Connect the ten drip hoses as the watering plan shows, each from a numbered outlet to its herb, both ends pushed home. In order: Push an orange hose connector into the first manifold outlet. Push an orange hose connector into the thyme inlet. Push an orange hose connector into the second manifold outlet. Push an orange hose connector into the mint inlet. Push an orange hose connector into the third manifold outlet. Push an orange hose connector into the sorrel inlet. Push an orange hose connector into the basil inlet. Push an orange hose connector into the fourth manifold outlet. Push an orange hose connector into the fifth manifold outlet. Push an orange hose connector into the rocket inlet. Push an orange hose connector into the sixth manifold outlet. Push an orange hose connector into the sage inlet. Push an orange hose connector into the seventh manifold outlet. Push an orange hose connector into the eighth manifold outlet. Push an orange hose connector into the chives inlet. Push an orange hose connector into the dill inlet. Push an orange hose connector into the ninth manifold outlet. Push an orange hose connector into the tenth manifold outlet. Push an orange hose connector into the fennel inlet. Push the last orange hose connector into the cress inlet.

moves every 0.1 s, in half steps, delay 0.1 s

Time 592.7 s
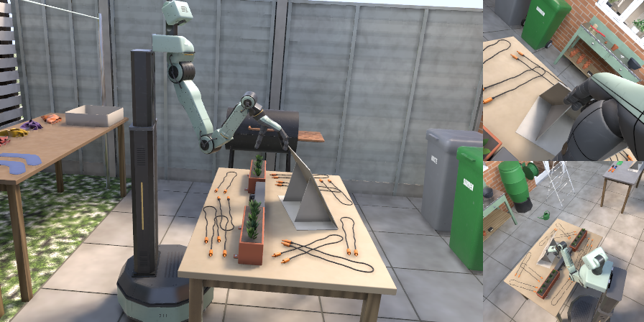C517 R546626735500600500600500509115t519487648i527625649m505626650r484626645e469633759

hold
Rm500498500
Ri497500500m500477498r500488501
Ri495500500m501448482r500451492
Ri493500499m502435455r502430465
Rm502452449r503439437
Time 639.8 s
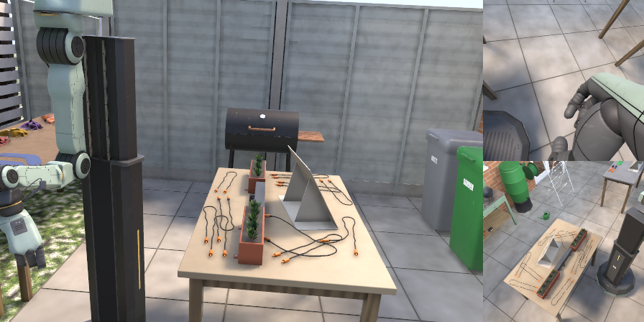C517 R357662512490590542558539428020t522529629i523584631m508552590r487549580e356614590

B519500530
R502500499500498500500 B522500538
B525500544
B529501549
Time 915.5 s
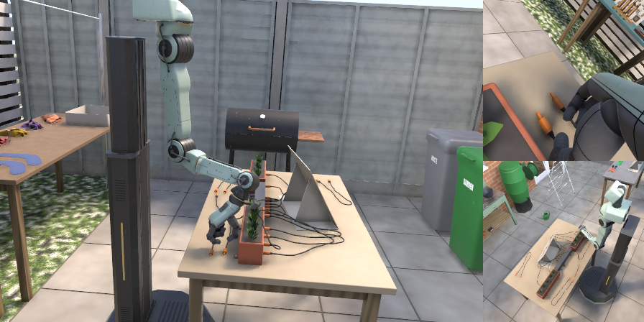C517 R494691599512599504405512472011t522535629i524578631m508552590r487549580e445614655

R505526484500508500500
R502522492
R502518498
R502514500
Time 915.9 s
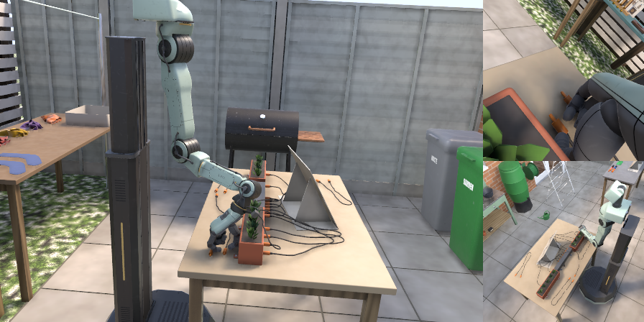C517 R495697595512599503403513477011t522535629i524578631m508552590r487549580e449613652

Rt500499500
R502504500t500499499
hold
hold
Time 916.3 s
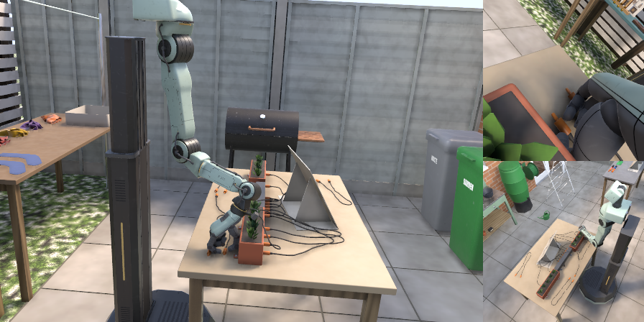C517 R495699595512599503403512477011t522535629i524578630m508552590r487549580e450613652

Rt500501501i499499501
Rt500504501i500496501
hold
Rt500504500i500495500
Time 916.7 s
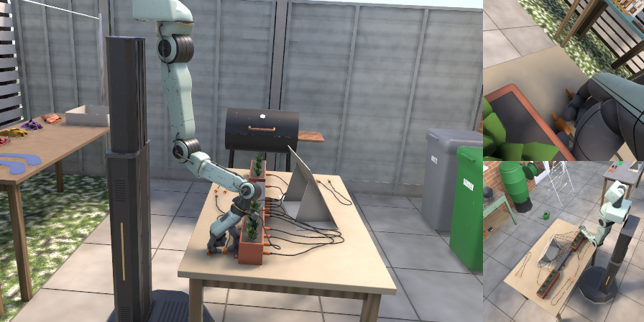C517 R496699595512599502403512477008t522537629i524576630m508552590r487549580e450613652

Ri500495501
hold
Rt500497500i500500501
Rt500500498i500499498m500500499r500500499
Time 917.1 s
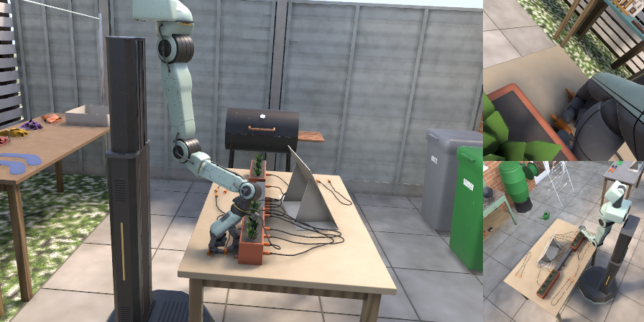C517 R496699595512599502403512477004t522539629i524571631m508552590r487549580e450613651

Rt501504497i501496497m500499496r500500496
Rt501509496i501492496
Rm500500496r500500496
R500496500t501505499i501495499m500500496r500500497
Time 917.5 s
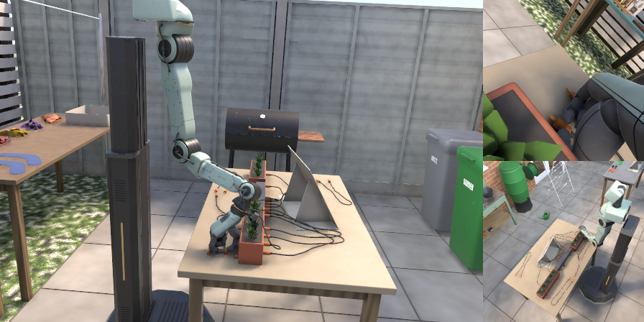C517 R496699595512599503403513477001t522541627i525569629m508552586r487549576e450613652

R500490500i501495499m500500496r500500497
R500484500t501506498i501494498m500500496r500500497
R500480502t501507497i501493497m500500496r500501497
R500472500
